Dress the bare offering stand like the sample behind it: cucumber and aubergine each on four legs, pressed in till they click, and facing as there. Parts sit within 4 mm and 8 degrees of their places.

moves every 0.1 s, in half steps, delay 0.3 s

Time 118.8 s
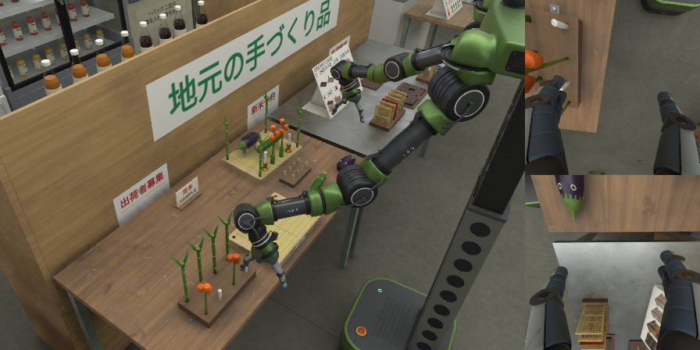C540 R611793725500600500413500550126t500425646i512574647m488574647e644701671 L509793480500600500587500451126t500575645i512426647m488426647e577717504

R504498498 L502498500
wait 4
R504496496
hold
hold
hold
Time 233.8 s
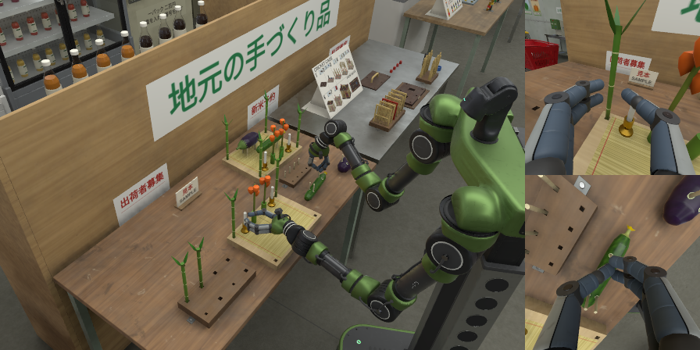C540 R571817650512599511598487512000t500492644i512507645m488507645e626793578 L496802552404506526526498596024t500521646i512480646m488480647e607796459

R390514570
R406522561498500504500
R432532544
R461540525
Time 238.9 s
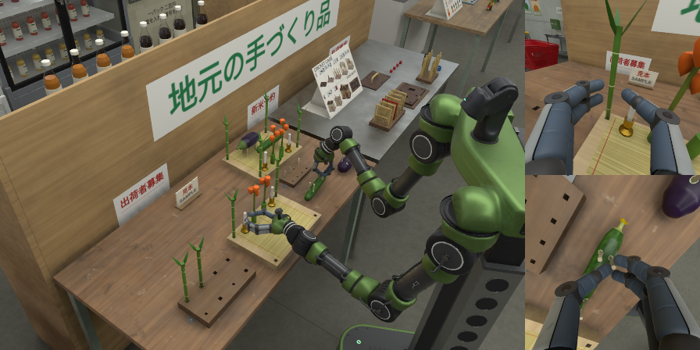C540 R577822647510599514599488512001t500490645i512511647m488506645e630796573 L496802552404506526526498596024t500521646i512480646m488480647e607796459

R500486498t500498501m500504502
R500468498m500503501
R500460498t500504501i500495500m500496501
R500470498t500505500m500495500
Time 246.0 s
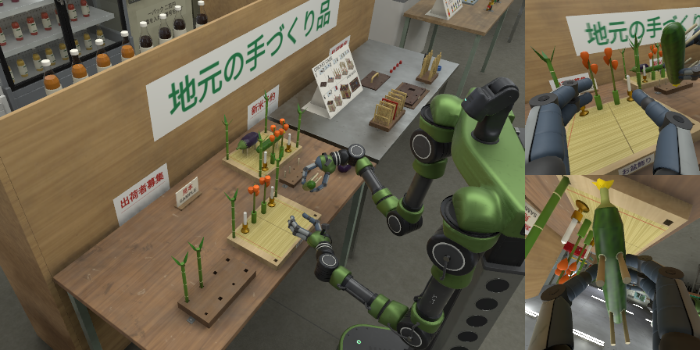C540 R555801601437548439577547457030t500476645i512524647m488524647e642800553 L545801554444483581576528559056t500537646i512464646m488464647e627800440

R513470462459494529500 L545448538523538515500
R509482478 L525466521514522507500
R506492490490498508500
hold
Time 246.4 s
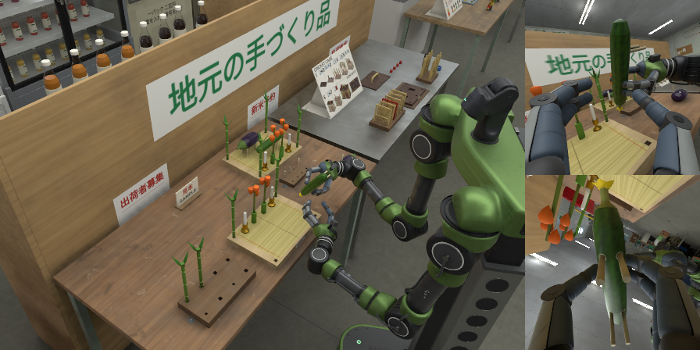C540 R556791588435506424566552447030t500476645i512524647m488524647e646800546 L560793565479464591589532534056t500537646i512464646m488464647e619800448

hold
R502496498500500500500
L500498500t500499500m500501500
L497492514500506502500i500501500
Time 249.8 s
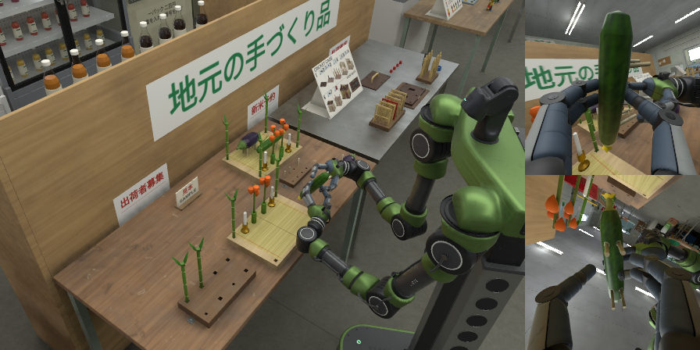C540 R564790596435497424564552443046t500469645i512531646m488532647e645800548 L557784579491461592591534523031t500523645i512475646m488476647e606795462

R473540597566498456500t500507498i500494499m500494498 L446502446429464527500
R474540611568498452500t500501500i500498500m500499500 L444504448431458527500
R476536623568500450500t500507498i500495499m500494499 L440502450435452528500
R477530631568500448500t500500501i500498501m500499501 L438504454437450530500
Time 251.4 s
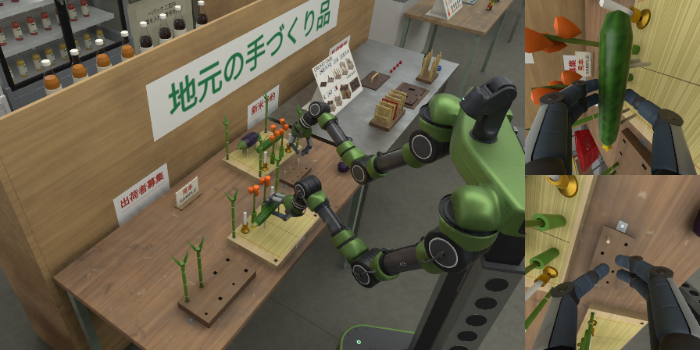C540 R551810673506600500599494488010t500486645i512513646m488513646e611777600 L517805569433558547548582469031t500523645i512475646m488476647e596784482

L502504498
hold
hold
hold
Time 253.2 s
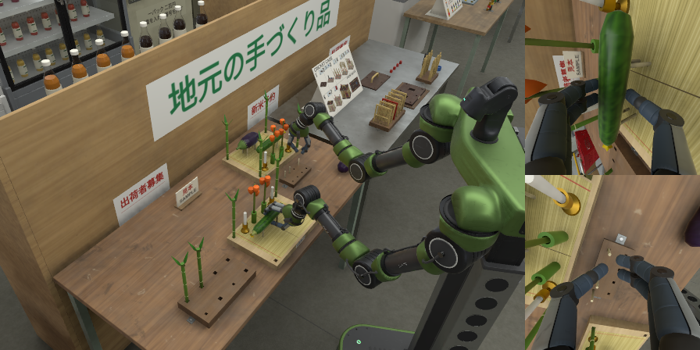C540 R551811676511599506598490486011t500485645i512513646m488514646e609776601 L517818570431557545546582467035t500526645i512474646m488474647e597785481

Li500497500
hold
hold
hold
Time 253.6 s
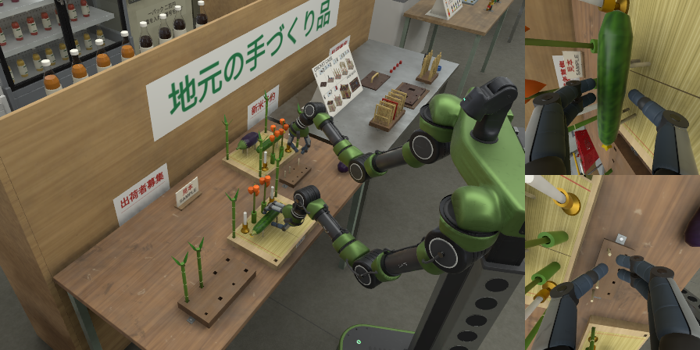C540 R551811676511599506598490486011t500485645i512513646m488514646e609776601 L517818570431557545546582467048t500533645i512467646m488468647e597785481

R502516498 L518484487
R502536498 L533472477
R502558498 L541466473
R502566498 L537470475
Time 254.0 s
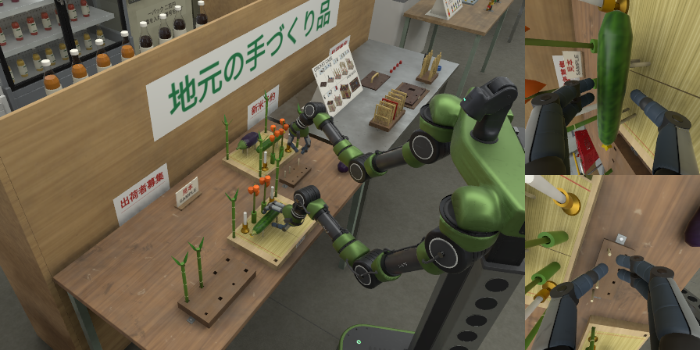C540 R551811676511599506598490486011t500485645i512513646m488514646e609776601 L517818570431557545546582467051t500534645i512467646m488467647e597785481

R502562498 L529474479
R502550498 L525478483
R500528498 L518486487
hold
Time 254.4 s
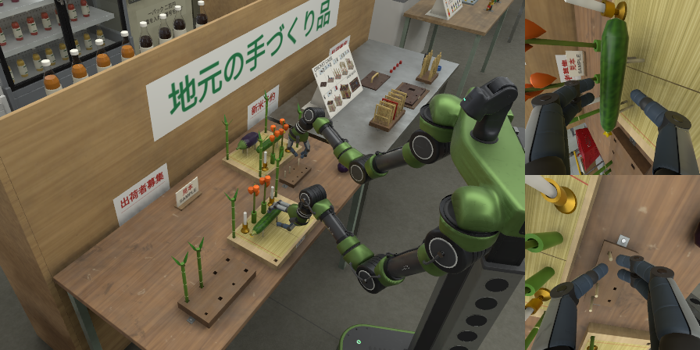C540 R551819676511599506598490486011t500485645i512513646m488514646e610777600 L522813567431557545546582467051t500534645i512467646m488467647e601787478

hold
R502498498
R502498498
hold
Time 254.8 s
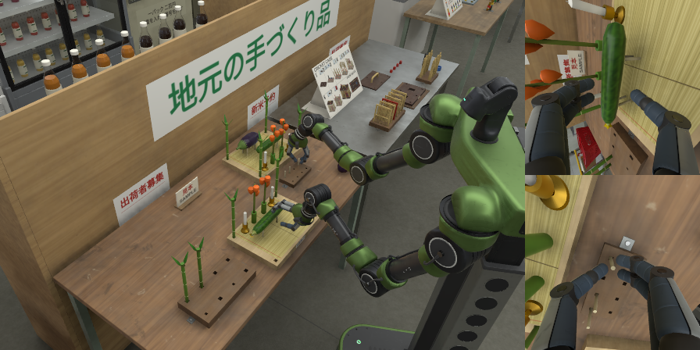C540 R551826676511599506598490486011t500485645i512513646m488514646e610778599 L525811565431557545546582466051t500534645i512467646m488467647e603789476

Rt500504500i500496500m500496500
R502496496
Rt500505500i500496500m500496500
Rt500505500i500496500m500496500
R502496498t500505500i500496500m500496500
Rt500505500i500495500m500496500
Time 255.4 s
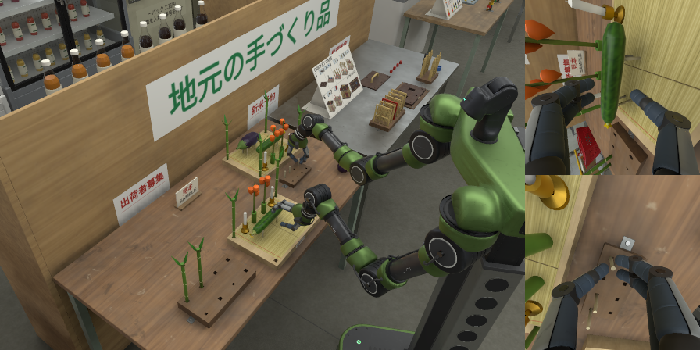C540 R551826676511599506598490486007t500488645i512511646m488512646e610778599 L525811565431557545546582466051t500534645i512467646m488467647e603789476

R502482498t500499500i500501500m500496500
R502458498t500503498i500497498m500499499
R506422498t500506497i500494497m500498498
R512388498t500509496i500492497m500497498
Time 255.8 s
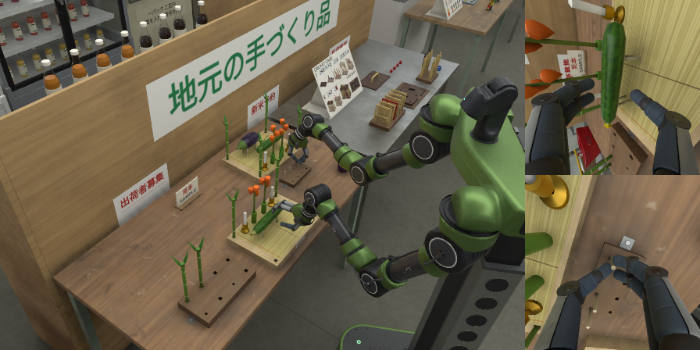C540 R551826676511599506598490486000t500492646i512509647m488507646e610778599 L525811564431557545546582467051t500534645i512467646m488467647e603789476

R538380499
R576394499t500506497m500497499
R616428498
R642460499i500491496
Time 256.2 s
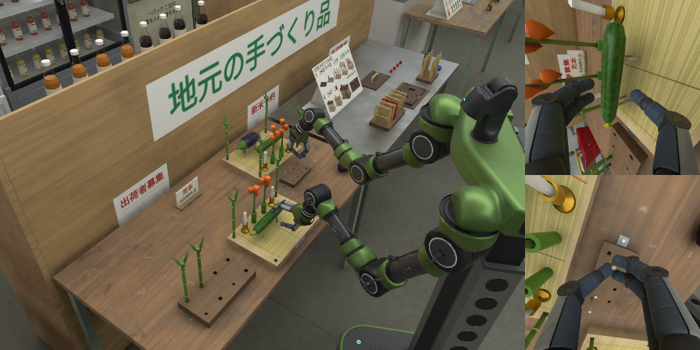C540 R552813676511599506599490486000t500494645i512509647m488505645e610777600 L525811565431557545546582467051t500534645i512467646m488467647e603789476

R654484498
R658496498
R656500498 L502498498
R650500497
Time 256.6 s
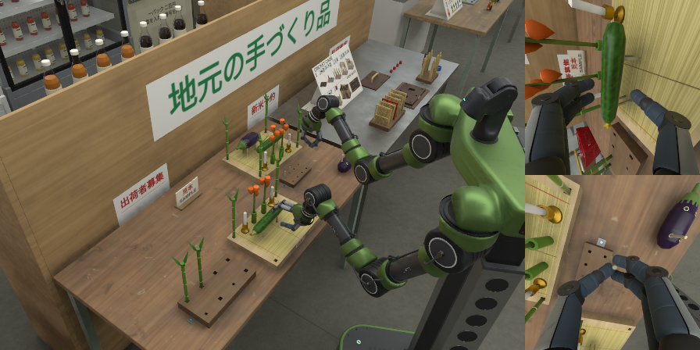C540 R567801676511599507599490486000t500494644i512509647m488504645e616779600 L525811565431557545546582467051t500534645i512467646m488467647e603789476

R632506497
R604518498
R568534498
R536546499
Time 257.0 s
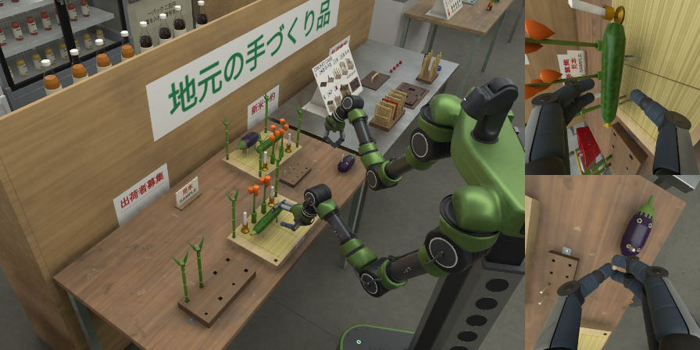C540 R593801676511599506599490486000t500494644i512508646m488504645e629785597 L525811565431557545546582467051t500534645i512467646m488467647e603789476

R514546497
hold
R502512498
hold
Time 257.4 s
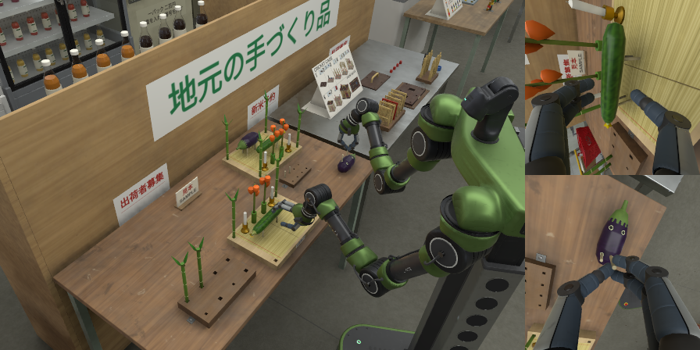C540 R607806675511599506599490486000t500494644i512508646m488504645e635788594 L525811565431557545546582467051t500534645i512467646m488467647e603789476

hold
hold
R501504482504500498500
R501508468506500496500
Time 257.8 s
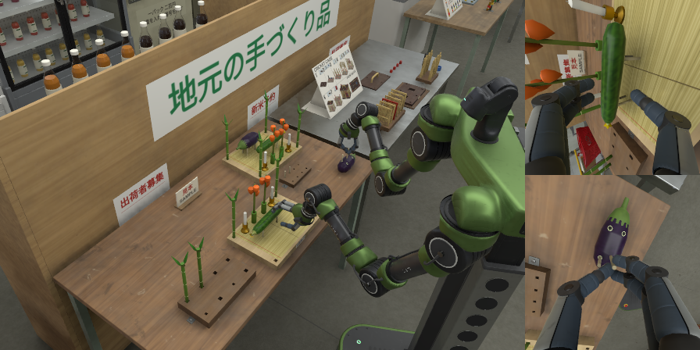C540 R607810675511599506598490486000t500494644i512508646m488504645e635789593 L525811565431557545546582467051t500534645i512467646m488467647e603789476

R501512464506500496500
R501508474
R503510486502500498500
R504512494
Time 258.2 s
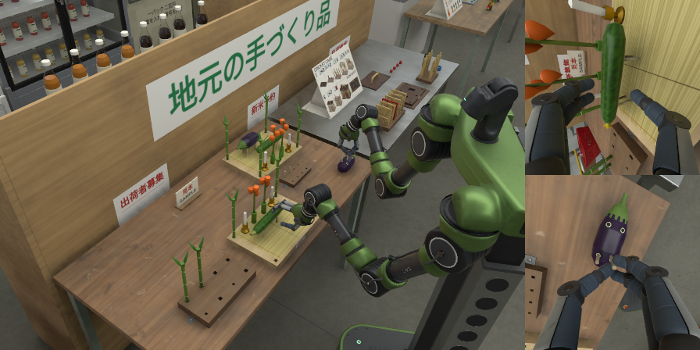C540 R607811673513599508598489486000t500494644i512508646m488504645e635790590 L525811565431557545546582466051t500534645i512467646m488467647e603789476

R502518498
R502522498t500504498i500493497
R502520498t500501500i500498499m500499500
R502514498t500499500i500501500m500501500
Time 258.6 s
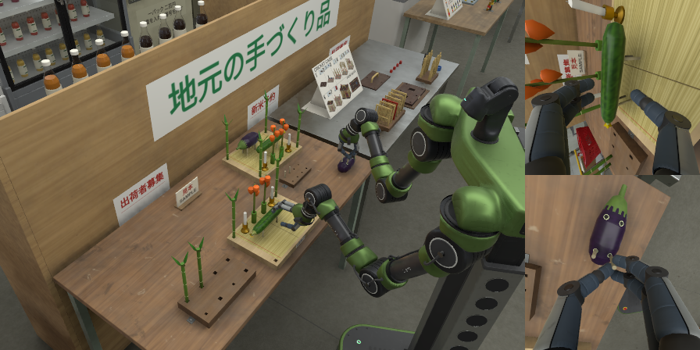C540 R607813670514599509598488486000t500494644i512508646m488504645e636792587 L525811565431557545546582467051t500534645i512467646m488467647e603789476

Rt500498500i500502500m500503500
Rt500497500i500503500m500504500
Rt500496500i500503500m500504500
Ri500503500
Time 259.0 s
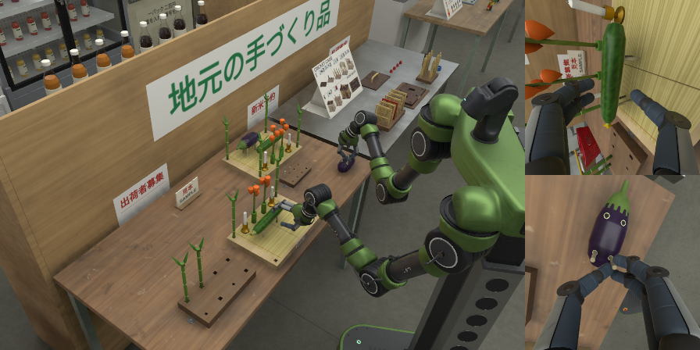C540 R607817670514599509598488486000t500493645i512510647m488504645e636792585 L525811565431557545546582467051t500534645i512467646m488467647e603789476

Rt500497500i500501500m500503501
Rm500504502
Rt500498501
R502496498m500503501
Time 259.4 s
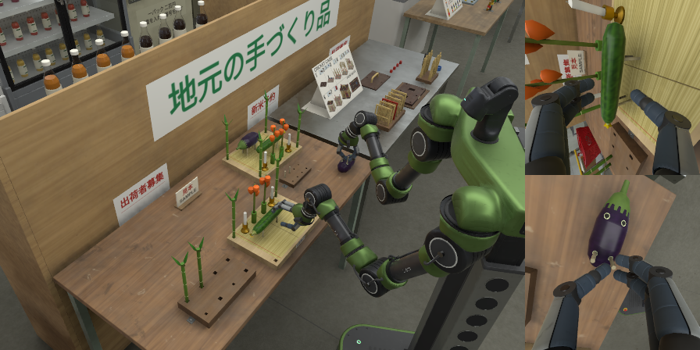C540 R607817671514599509598488486004t500489645i512513647m488508645e636792585 L525811565431557545546582467051t500534645i512467646m488467647e603789476

R500480496
R500464496t500504500i500496500m500496500
R500464496t500505500i500495500
Rt500505500i500495500m500495500
Rt500505500i500494500m500495500
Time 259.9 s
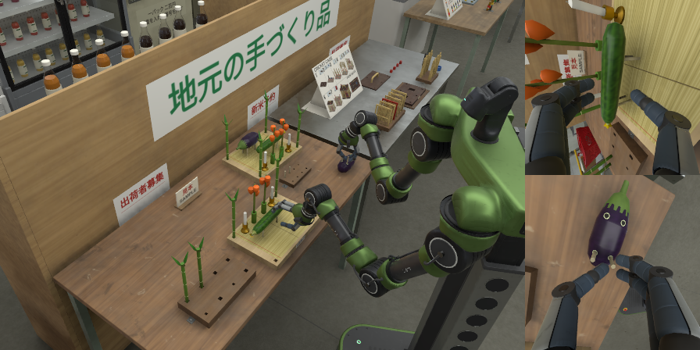C540 R607816670514599509598488486009t500487646i512513647m488512647e636792585 L525811565431557545546582467051t500534645i512467646m488467647e603789476

Rt500502499i500498499m500499499
Rt500507497i500494498m500495498
R502500498t500512494i500491496m500491496
R502502498t500515493i500488495m500488495
